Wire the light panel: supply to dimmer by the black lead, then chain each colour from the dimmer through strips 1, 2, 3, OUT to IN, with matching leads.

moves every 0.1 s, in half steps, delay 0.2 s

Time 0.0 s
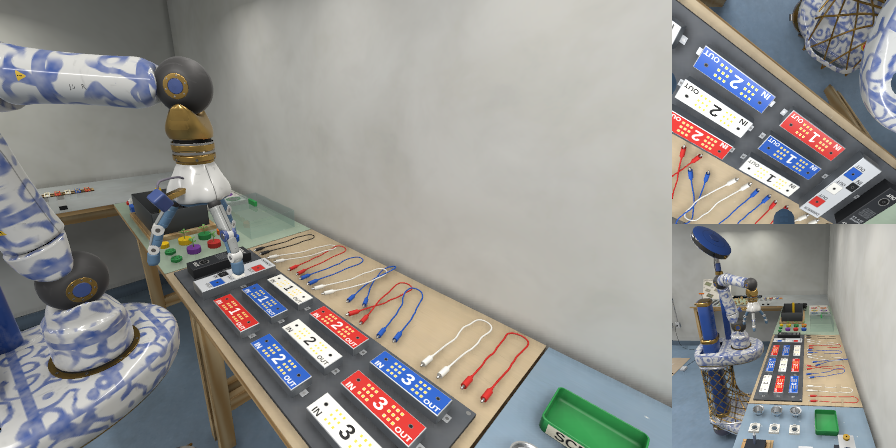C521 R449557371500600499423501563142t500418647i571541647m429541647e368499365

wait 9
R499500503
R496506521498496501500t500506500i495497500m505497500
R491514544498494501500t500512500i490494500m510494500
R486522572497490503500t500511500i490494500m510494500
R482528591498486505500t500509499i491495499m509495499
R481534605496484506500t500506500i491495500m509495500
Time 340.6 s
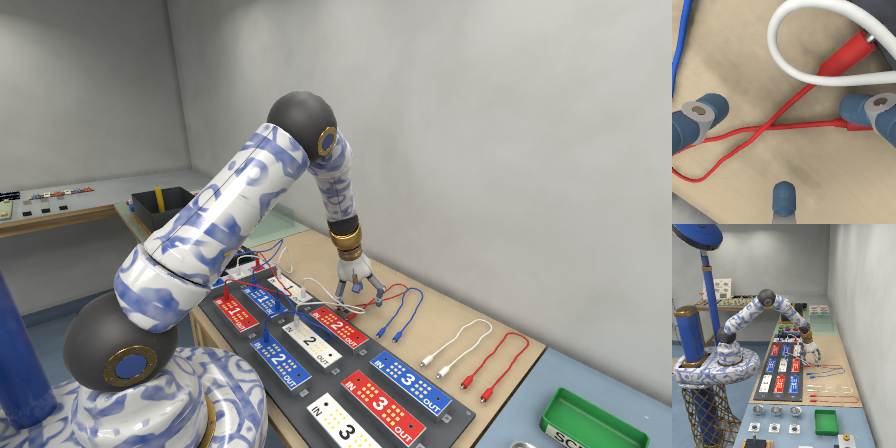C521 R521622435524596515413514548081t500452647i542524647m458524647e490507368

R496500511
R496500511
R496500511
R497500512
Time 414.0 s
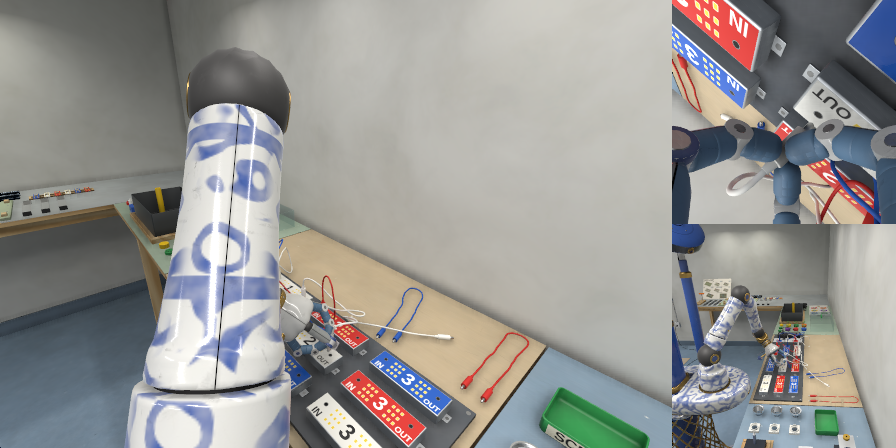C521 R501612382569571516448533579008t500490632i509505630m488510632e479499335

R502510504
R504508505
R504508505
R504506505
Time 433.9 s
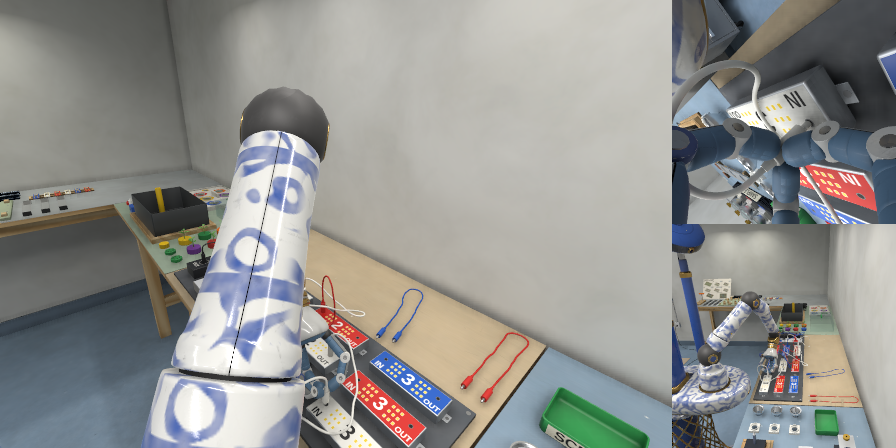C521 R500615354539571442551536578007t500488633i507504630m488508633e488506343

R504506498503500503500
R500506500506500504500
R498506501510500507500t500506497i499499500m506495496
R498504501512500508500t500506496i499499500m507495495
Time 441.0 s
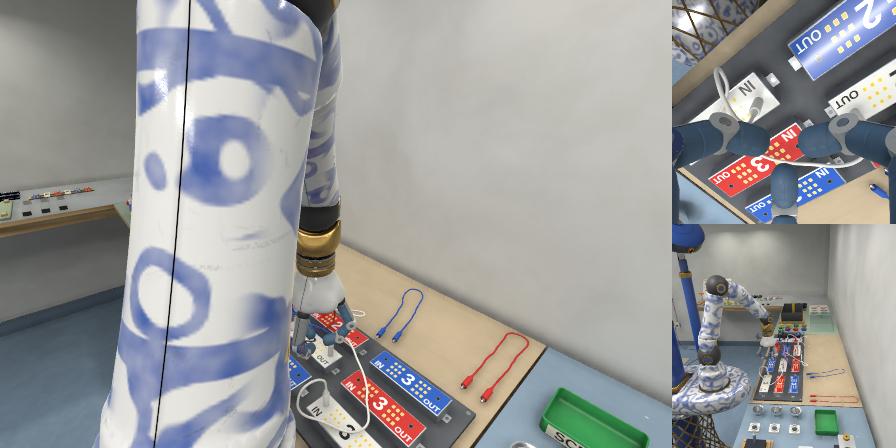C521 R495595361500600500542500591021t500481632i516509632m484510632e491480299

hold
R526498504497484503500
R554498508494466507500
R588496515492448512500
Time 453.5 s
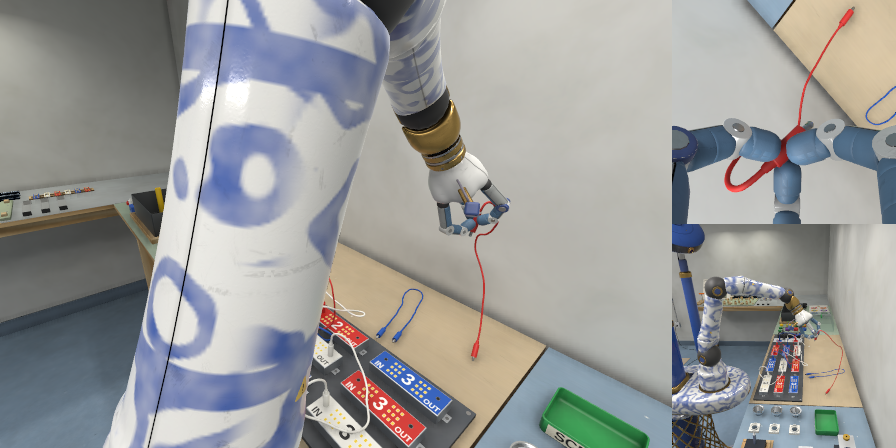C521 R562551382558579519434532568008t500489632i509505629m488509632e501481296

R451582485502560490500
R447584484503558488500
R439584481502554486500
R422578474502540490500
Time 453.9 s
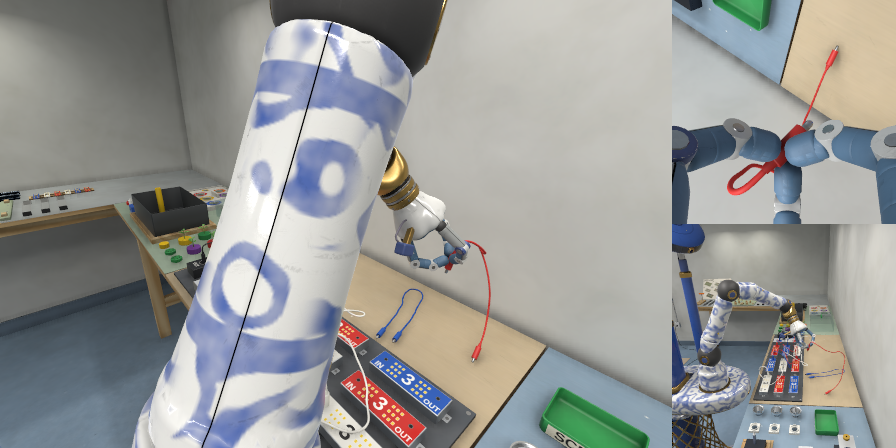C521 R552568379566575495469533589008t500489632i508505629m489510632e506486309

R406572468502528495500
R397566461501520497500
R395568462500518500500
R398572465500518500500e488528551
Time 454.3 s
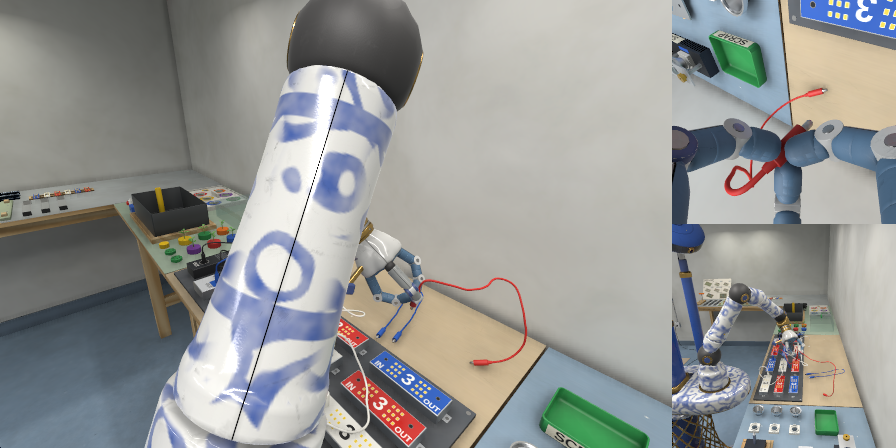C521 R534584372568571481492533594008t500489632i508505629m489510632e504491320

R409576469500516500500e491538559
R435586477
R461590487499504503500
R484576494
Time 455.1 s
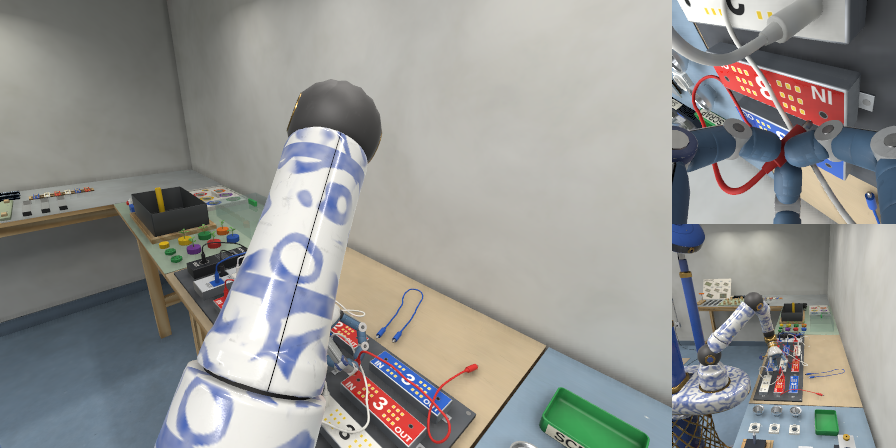C521 R513612365566571474502533594008t500489632i508505629m489510632e501505339

hold
Ri501500501
hold
R505504502504504498500
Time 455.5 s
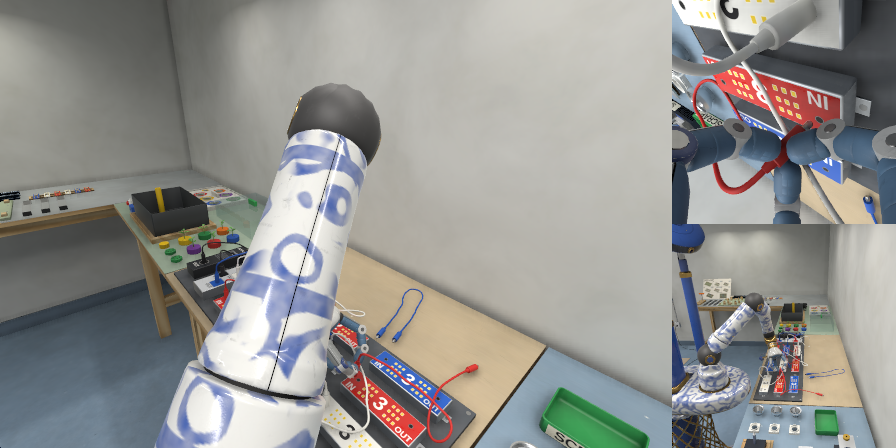C521 R513612365566571474502533594009t500489632i510506630m488509632e501505339

R510510507507506497500
R508512507
R506510504
R505508502t500504498i499499500m504495497
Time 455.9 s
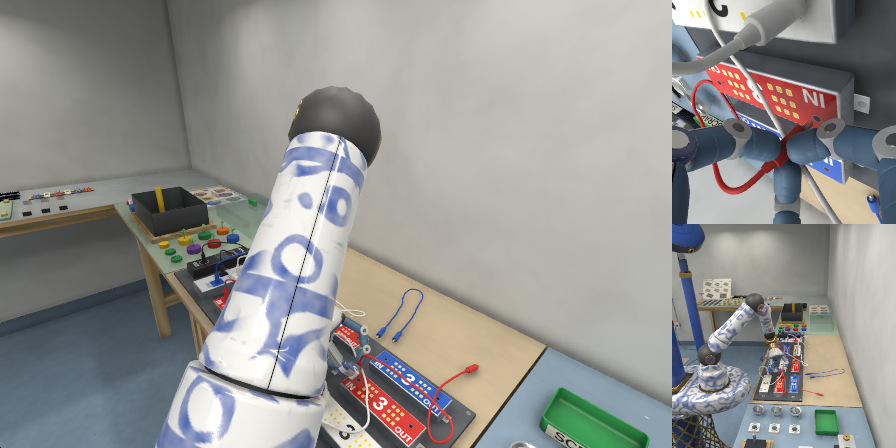C521 R515614366566570475505530595009t500489632i510505630m488509632e502506340

R507508501
R507506501501500502500
R504506500
R502504499502500504500
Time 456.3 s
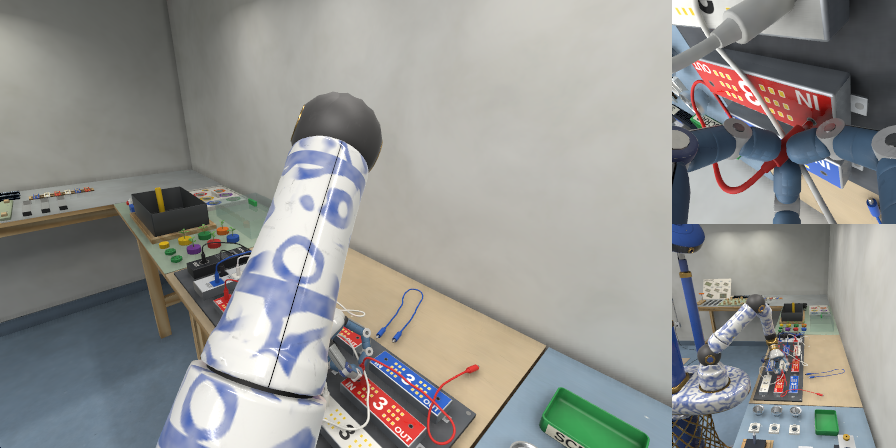C521 R516616367566571475505530595009t500489633i509505630m488509633e502507341

R500506500503500507500
R498506501508500512500t500505497i498499499m505495496
R498506501507500516500m506495496
Rt500506496i498499499
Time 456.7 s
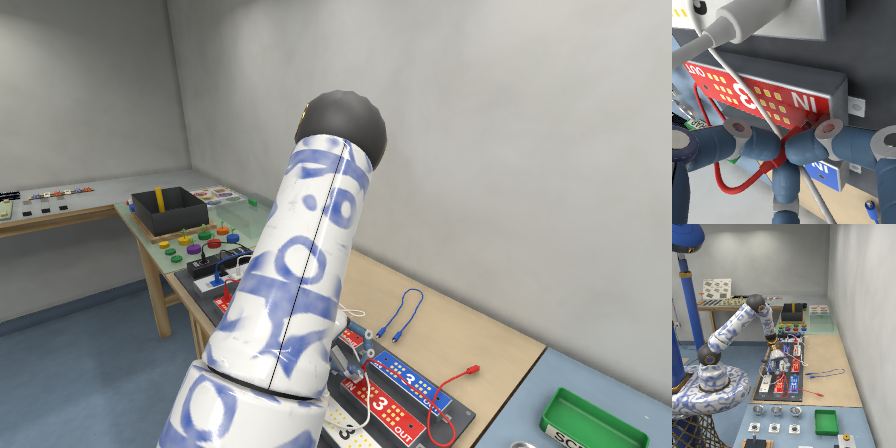C521 R516617367563574477503527596008t500489633i509505630m488508633e504506339

R498502501502500505500i498499499
R498502501
hold
Rt500507496i498499499m508494495
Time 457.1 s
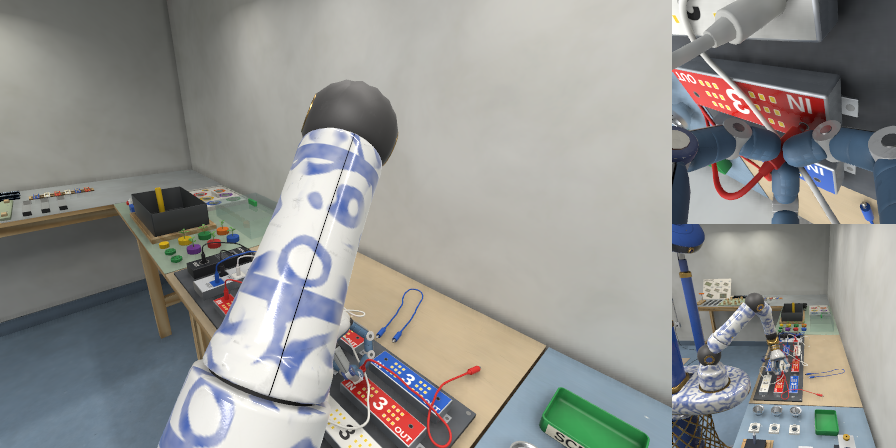C521 R516617367559578479502525597007t500489633i507504629m488508633e505504337

R496502502501500502500t500508495i497498498m509493494
R494502505502500504500i496498498
R490502507502500505500m510493493
R490504507503500507500
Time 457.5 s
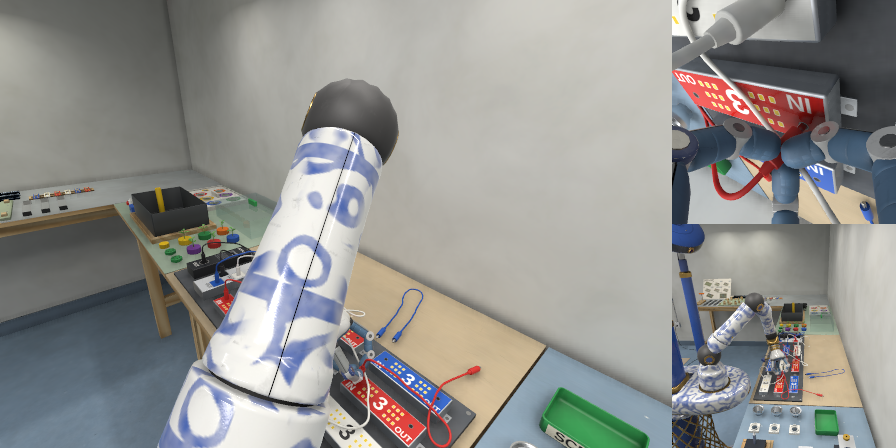C521 R515617367558579479502525597006t500489633i506503628m488508633e505504337

R493506503
R498506501
R500508500e508508503
R502508499
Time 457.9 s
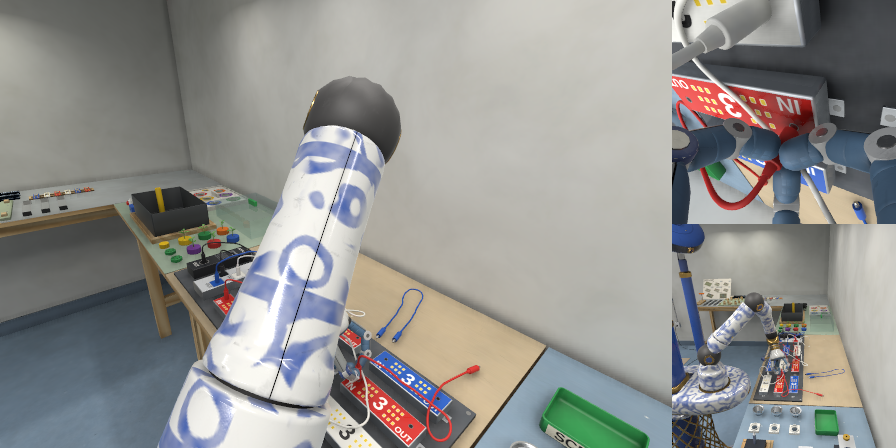C521 R514617368556581480501523597005t500489633i505503628m488509633e506504336

hold
hold
hold
hold
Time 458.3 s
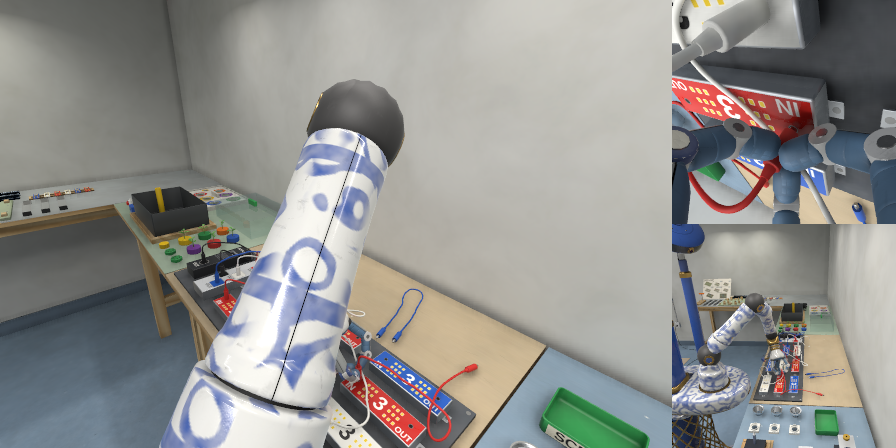C521 R514618368556581480501523597005t500489633i505503627m488509633e507504336

R501502502t500507495i499500500m508493494
R501500502500500504500t500501497i504502502m503496496
R503490501503504525500t500494499i510506504m497500499
R504478500509508549500t500492500i512506505m495501500
R510474498520508559500t500493500m494501500
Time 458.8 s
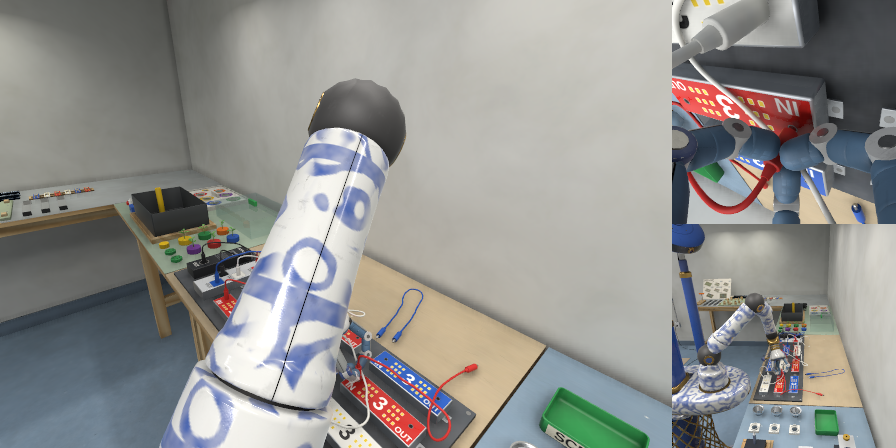C521 R514617368550584480501523597009t500487632i508505629m488509632e509503334

R510478498526504558500m496501501
R508486499528500553500t500499500
R509492500524500544500t500505500i497499500m502499500
R507496501517500528500t500506500i495498500m504498500
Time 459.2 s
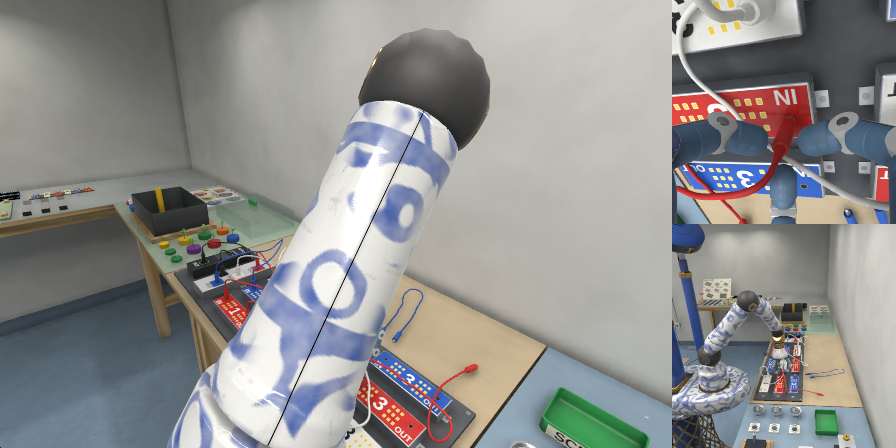C521 R515614368512599493497507600023t500480632i517509633m483510633e521496315

Rt500505500m505498500
Rt500504500i496498500m504498500
Rt500504500i496497500m504498500
Rt500504500i496497500m504497500
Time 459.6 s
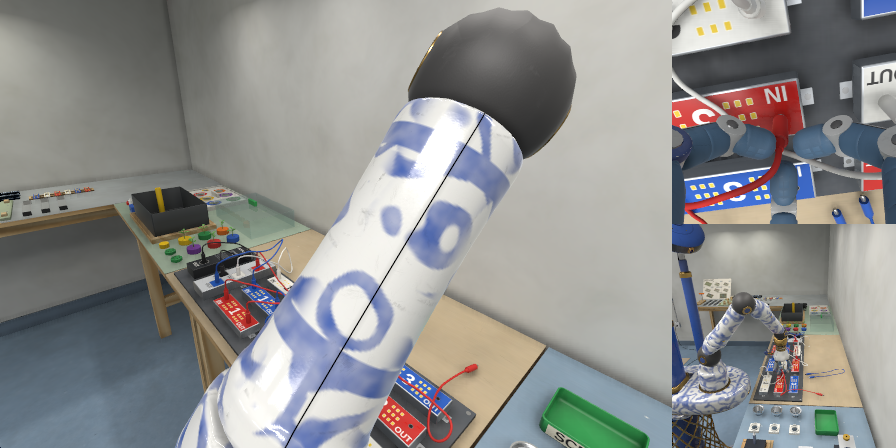C521 R515613368500600500497500600013t500486633i512507633m487508633e526496309

Rt500504500i496497500m504497500
Rt500505500i495498500m504497500
Rt500505500i495498500m505498500
Rt500499500i495497500m500500499
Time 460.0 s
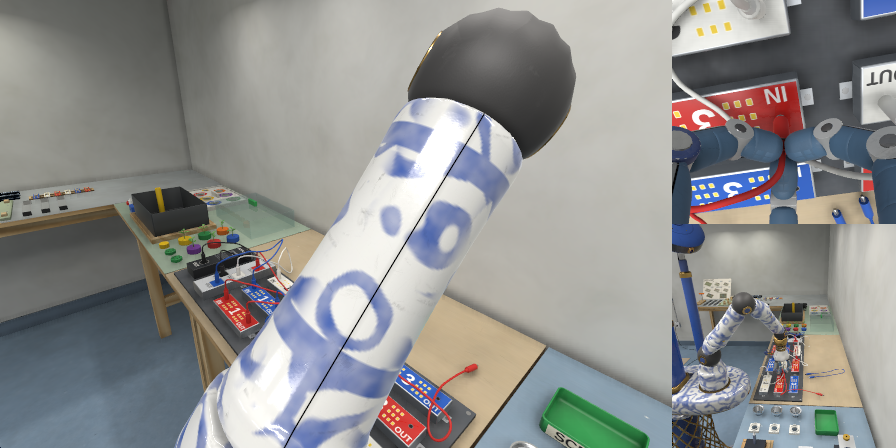C521 R515613368500600500497500600003t500491633i508504633m491505633e526496309

Rt500504497i494496496m506496496
Rt500505497i494496495m507496495
R501500497
Rt500506497i494497495m508496495
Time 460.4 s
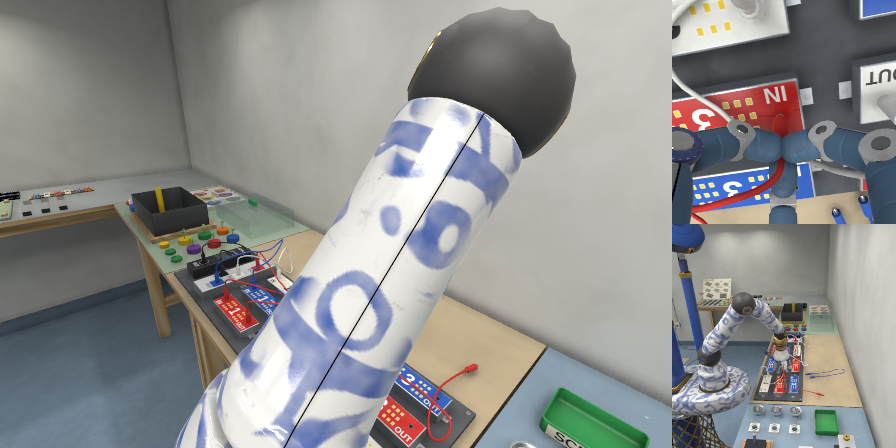C521 R515613368500600500497500600001t500491633i506503633m491505633e526496309

R500502500t500506496i493496494
R500506500m509495494
R500512500t500507495i492495493m510494493
R500518500i491494492
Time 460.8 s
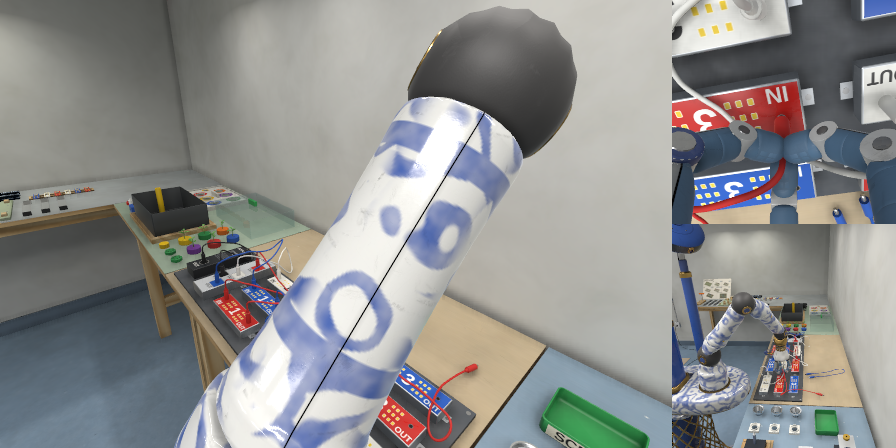C521 R515613368500600500497500600001t500492633i506504633m491505633e526496309

R498526501t500508495i490494492m511493492e515516513
R498528501m512493492e516518515
R500528500t500509494i489493491m513493491e511514515
R501530502t500510494i488493491m513493491e507514516
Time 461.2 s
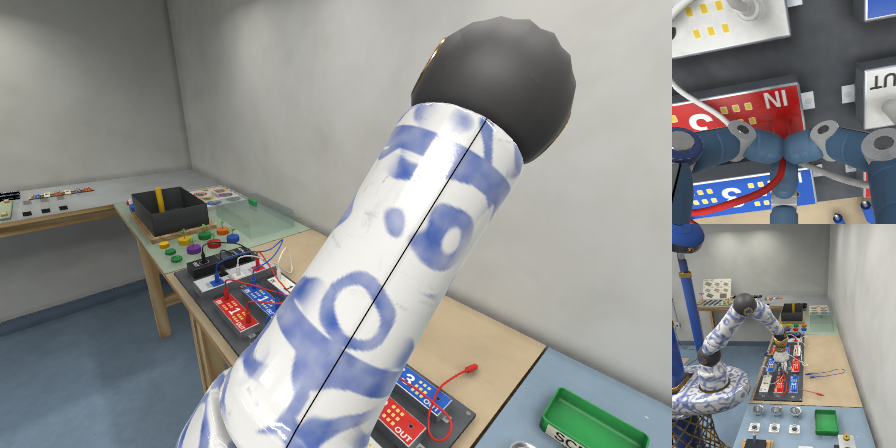C521 R515615368500600500497500600002t500491633i507504632m491505633e528497310

R501530502t500511494i487493491m514492491
hold
Rt500512494i485492490m515491490
hold
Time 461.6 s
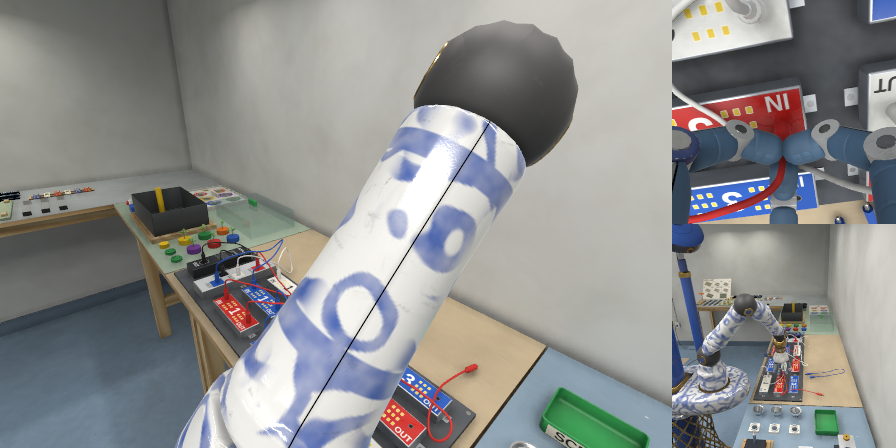C521 R515616367501600501497499600003t500491631i507504631m491505631e528497310

hold
R502524504t500510496i487493492m514492492
R502518504t500502499i496498497m505497497
R502516504t500493501i507504500m496503500
R502514504t500490501i510506501m492505501
R503508501t500488503i512508503m490506503
R502504499t500488505m490507505
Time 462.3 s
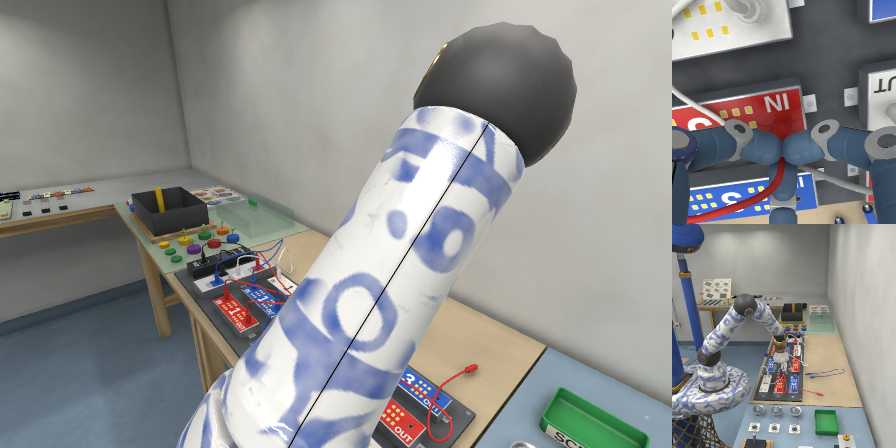C521 R515617368500600500497500600005t500489629i509504629m490505629e528498310

R501500497i503502501m497503502
R498490501t500501501i499500500m501500500
R495478504t500506498i496498498m505497497
R490464507t500504499i498499500m502498499
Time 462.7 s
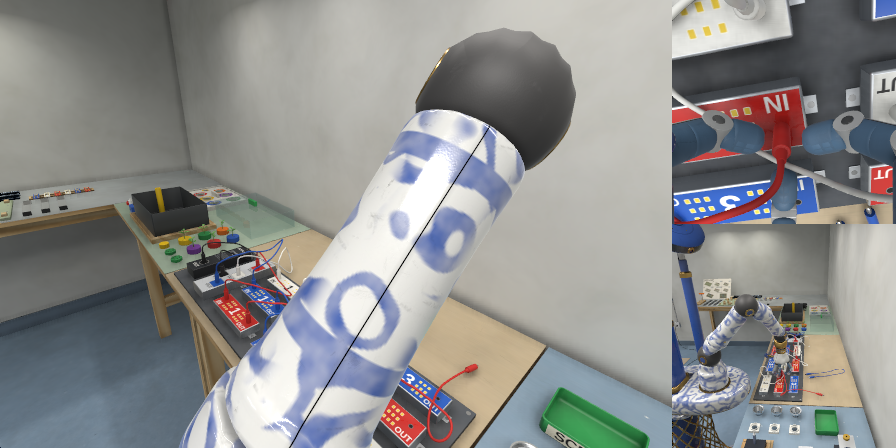C521 R515616368500600500497500600028t500477633i518511633m482511633e528497310

R483454510t500502499i498499499m502498499
R476448511t500503499i496497498m504497498
R473442514t500499500i499499500m501500500
R476438515t500499501i501501501m499501501
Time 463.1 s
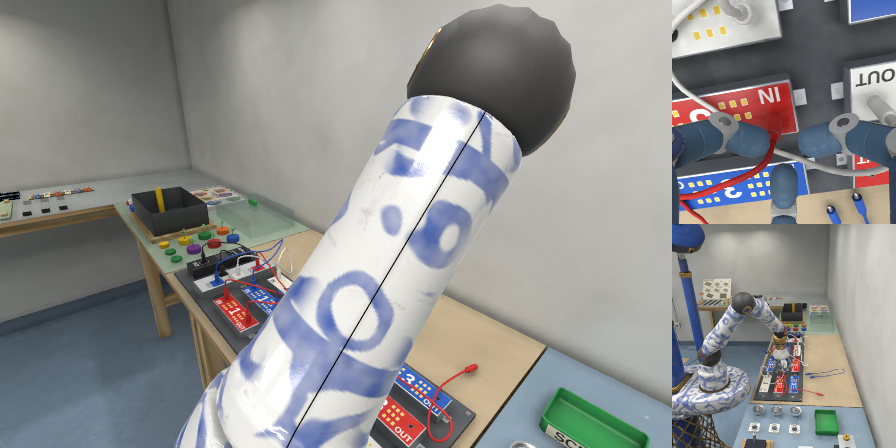C521 R512609369500600500497500600020t500482632i516509632m485509631e524494307

R483448510
R491460504
R498480501
hold
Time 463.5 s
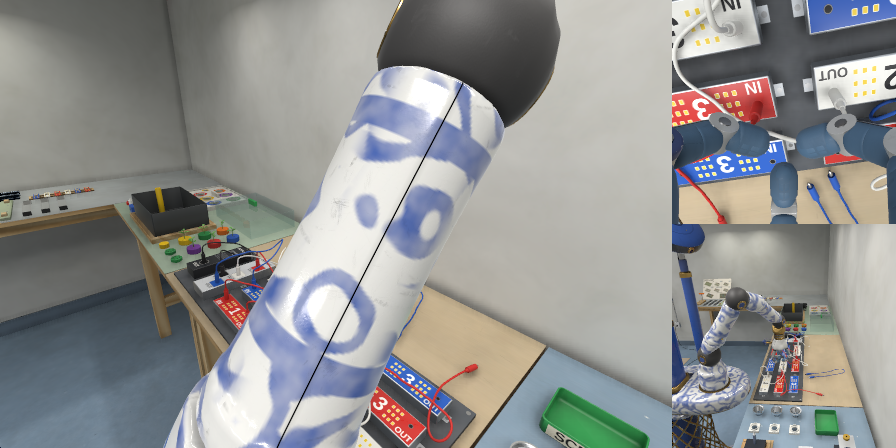C521 R508597372500600500497500600020t500481632i516509632m485509632e519490304

hold
R500500500
hold
R510500502500508500500
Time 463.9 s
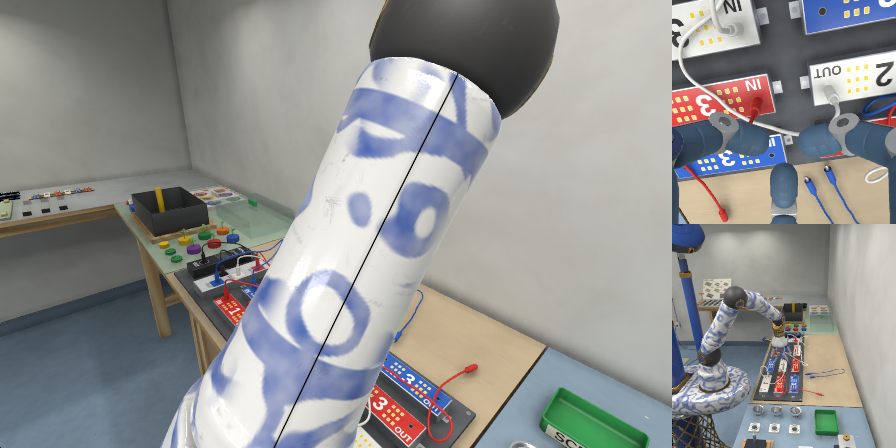C521 R508596372500600500497500600021t500481633i516510632m484509632e519490304

R528500505503524497500
R552498509506542493500
R574494513510560489500e490492493
R588494515514574487500e490494493
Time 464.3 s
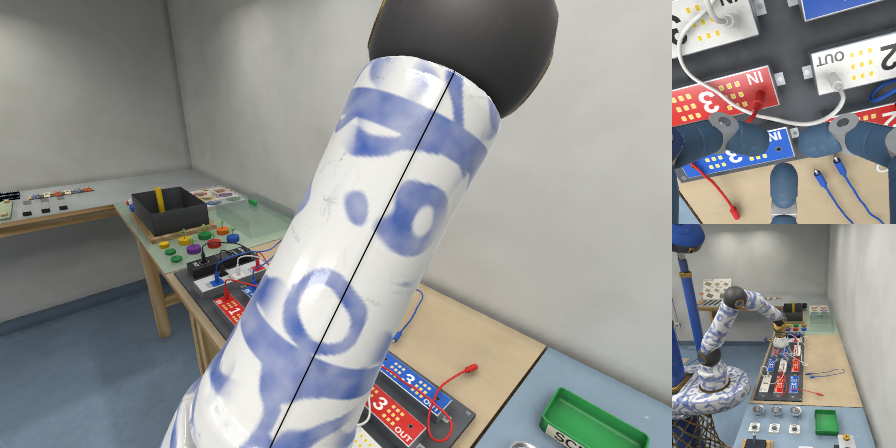C521 R514595373503600502513498599021t500481633i516510632m484509632e518489303

R597494516517582488500
R602494518522584490500
R604494517524584489500
R603500515525584491500
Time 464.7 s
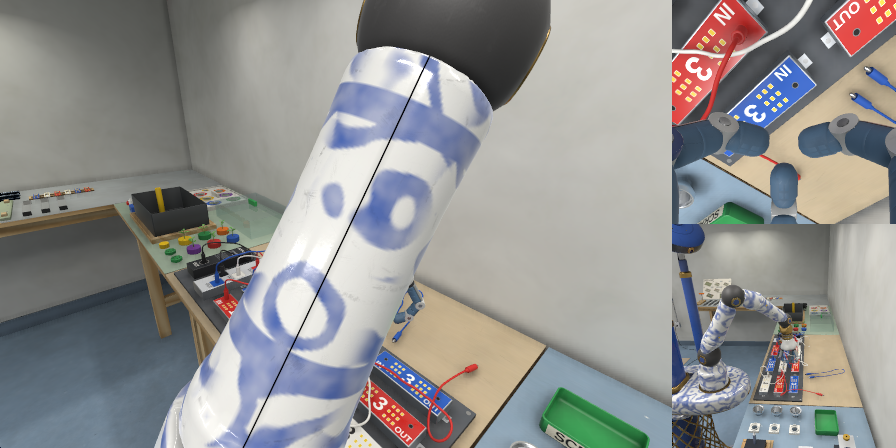C521 R533594376513599509563484576021t500481633i516510632m484509632e517488303

R599512515528586494500
R594530515533584496500
R591546512535582495500
R588558511537582499500e516524541
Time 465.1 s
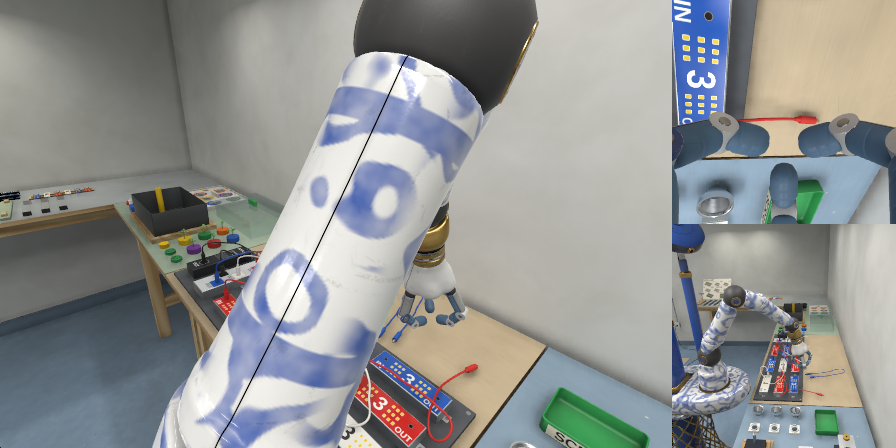C521 R555597379525595517593472522021t500481633i516510632m484509632e517490306

R586562510538580501500e513530549
R573570507533566500500e506534561
R550580504526546499500e497538571
R527576501515526500500
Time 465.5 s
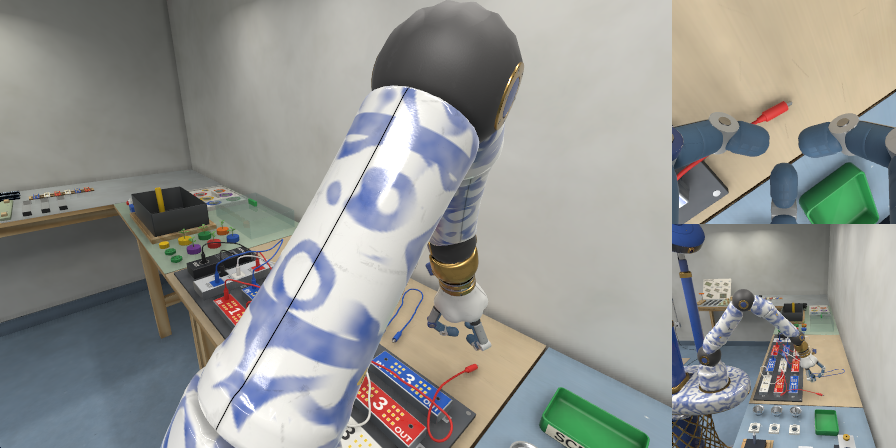C521 R573611381537590524588475460021t500481633i516510632m484509632e521496316

R509560500
R501536502
R498516501
hold
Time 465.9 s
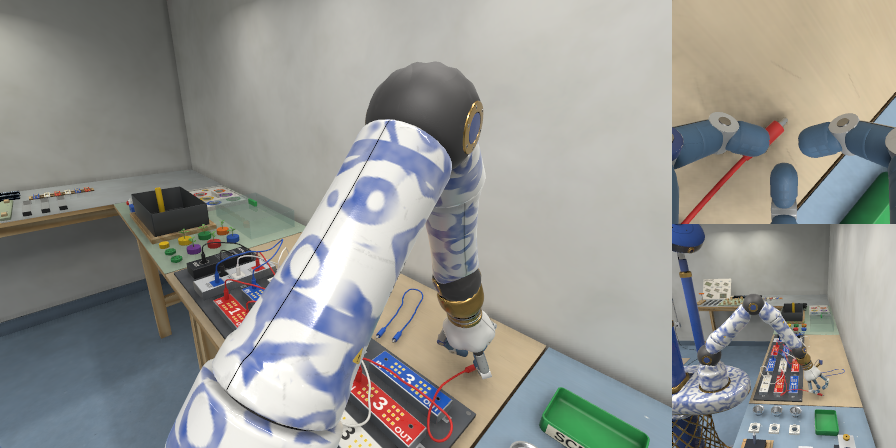C521 R576622382538589526585477452021t500481633i516510632m484509632e520502326

hold
hold
R500502500499496498500
R499506498501492497500
R497510497502488499500
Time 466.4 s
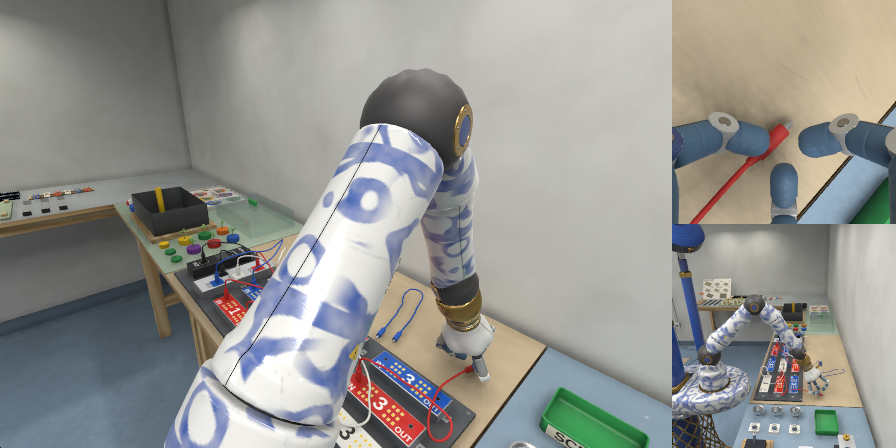C521 R576622382538589526585477453021t500481633i516510632m484509632e519503327

R496510495502488499500
R498512496
R497512499
R500512500
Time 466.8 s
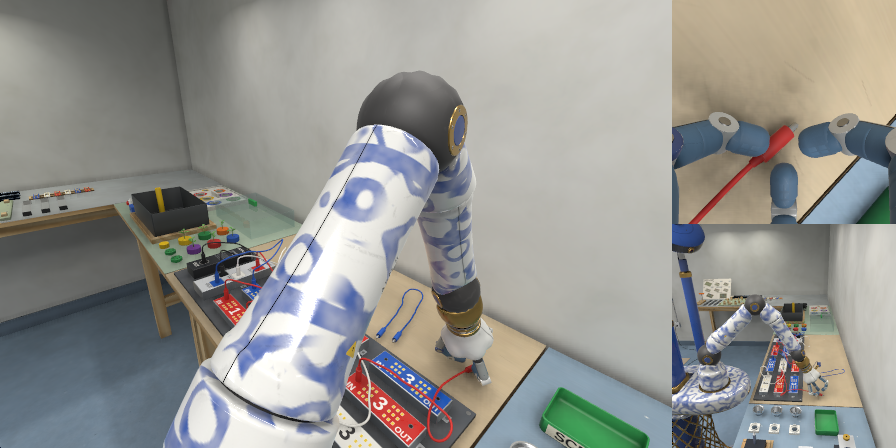C521 R575624381537588529588476459021t500481633i516510632m484509632e518503329

R500510500
R502510499
R500510500
R500510500
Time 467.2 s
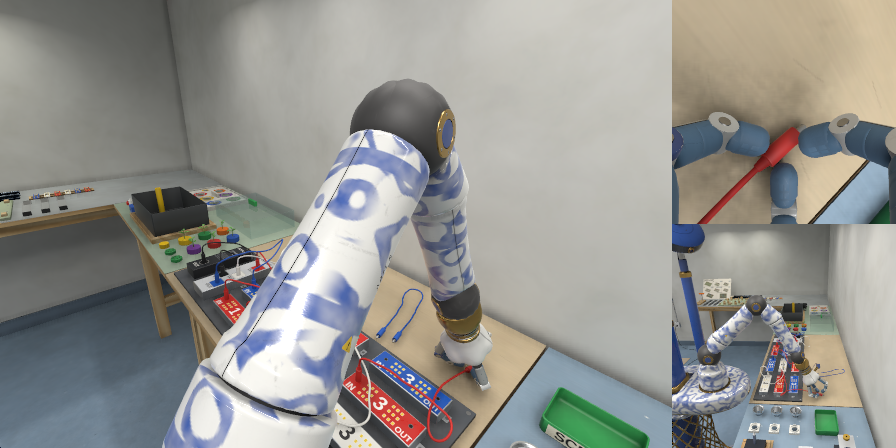C521 R575627381537588529588476459021t500481633i516510632m484509632e517505332

R500510500
R500510500
R500498500m499500501
R502498499
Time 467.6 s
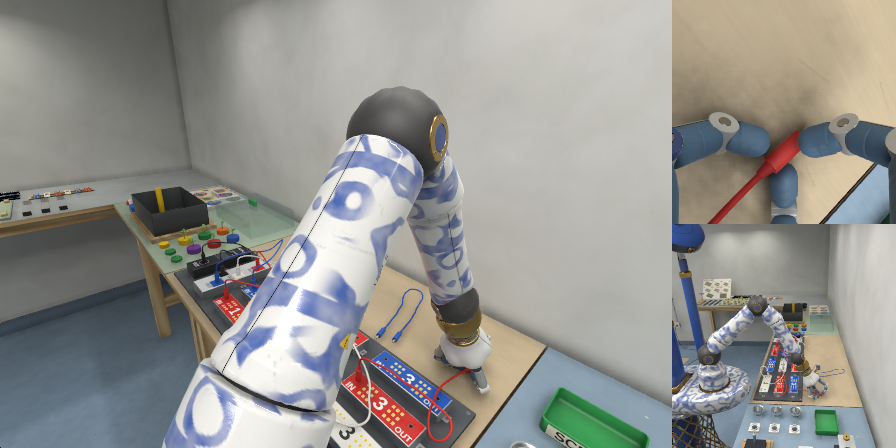C521 R575628381537588530588476459020t500482632i516510632m485510632e516506333

hold
hold
hold
hold
